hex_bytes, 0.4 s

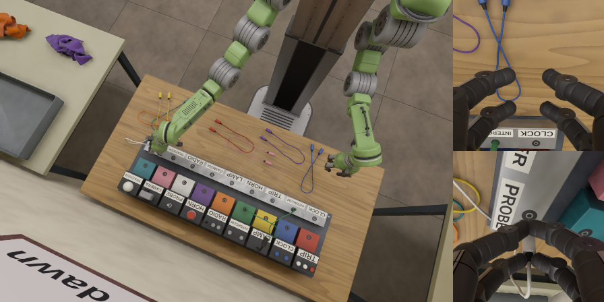R -327 1142 312, -45 89 3, -6 0 -100, 0, tips 18 -4 146, 18 5 146, -18 10 145, -18 -9 145. L 454 1073 200, 0 100 0, 92 0 -40, 24, tips 18 20 147, 18 -20 147, -18 -20 147, -18 20 147. Base. Camera 1237, 0 97 25, 100 0 0

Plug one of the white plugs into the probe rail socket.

83181284B800800800FFF800800800800800800800800800800800800800800800800800800CF0800800800800800800800800800800800800800800800
